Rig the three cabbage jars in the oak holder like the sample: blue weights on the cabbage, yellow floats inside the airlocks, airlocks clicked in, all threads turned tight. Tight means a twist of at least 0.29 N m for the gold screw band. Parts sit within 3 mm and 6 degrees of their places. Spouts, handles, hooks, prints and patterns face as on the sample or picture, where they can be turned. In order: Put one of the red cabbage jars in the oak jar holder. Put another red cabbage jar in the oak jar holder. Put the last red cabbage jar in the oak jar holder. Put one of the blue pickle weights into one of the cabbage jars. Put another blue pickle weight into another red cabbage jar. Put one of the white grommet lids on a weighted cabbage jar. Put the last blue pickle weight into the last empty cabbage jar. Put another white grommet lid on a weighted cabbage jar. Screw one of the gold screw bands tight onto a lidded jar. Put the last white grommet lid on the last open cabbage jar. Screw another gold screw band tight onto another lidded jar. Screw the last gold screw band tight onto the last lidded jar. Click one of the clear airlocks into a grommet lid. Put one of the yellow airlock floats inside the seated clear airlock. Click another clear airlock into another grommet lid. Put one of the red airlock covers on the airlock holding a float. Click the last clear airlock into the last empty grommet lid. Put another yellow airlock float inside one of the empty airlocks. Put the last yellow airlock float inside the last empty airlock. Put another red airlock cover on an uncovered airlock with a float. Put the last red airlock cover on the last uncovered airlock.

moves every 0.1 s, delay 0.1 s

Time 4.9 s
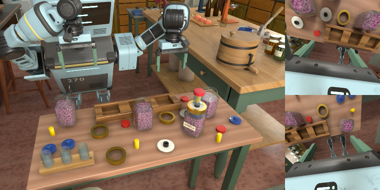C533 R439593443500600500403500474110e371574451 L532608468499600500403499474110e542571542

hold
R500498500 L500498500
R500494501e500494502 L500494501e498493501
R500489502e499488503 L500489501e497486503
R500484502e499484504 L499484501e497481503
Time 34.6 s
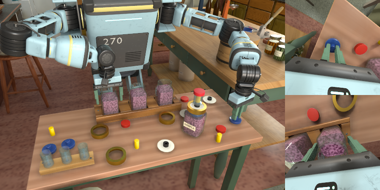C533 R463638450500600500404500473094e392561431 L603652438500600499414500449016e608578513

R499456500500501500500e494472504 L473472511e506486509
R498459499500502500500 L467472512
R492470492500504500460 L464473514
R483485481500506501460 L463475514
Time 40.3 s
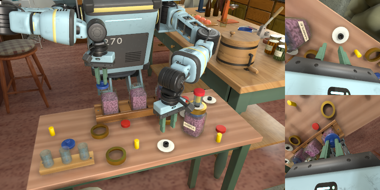C533 R460612446499600500401499511016e386546434 L524644406500600501414500449038e565578470

R505508505 L499508489
R501503501
hold
hold
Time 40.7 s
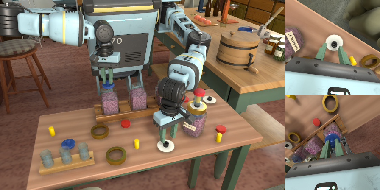C533 R464615449499600500401499511016e390547433 L523648400500600500414500449038e558580468

hold
L500500499e498493498
Le498486497
Le498484496
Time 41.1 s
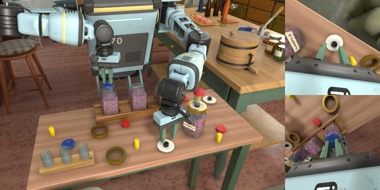C533 R464615449499600500401499511016e390547433 L523648400500600500414500449038e558579468

Le498485497
Le497484497
Le496485497
Le495486497
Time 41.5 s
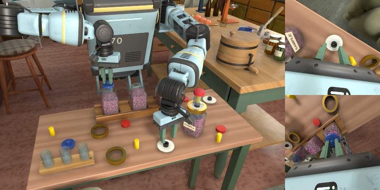C533 R464615449499600500401499511016e390546433 L523648400500600500414500449038e557572467

hold
hold
L500500500
hold
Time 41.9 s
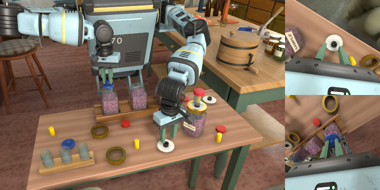C533 R464615449499600500401499511016e390547433 L523648400500600500414500449038e556568466

hold
R500505501500500499500 L498507499
R500510502 L496513498
R500514502 L497516499e492507498
R500516501 L498515499500500500471
